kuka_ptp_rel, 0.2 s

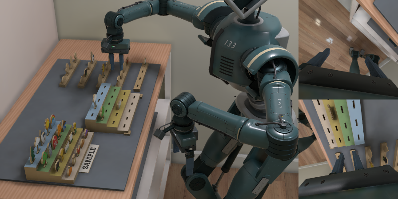R joints 81 71 -77 106 88 -95 -29, 428 -358 149, 0 0 -100, 90 -43 0, 26. L joints 79 69 -79 124 -93 92 -126, 369 282 130, 0 0 -100, 0 -100 0, 110. Torso joints 371. Base. Camera 799 1442 1129, -23 -82 -53, -96 29 -2

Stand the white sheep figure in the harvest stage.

R: PTP_REL {A1 -1.73, A2 10.27, A3 0.93, A4 4.02, A5 1.23, A6 1.42, A7 -6.06}
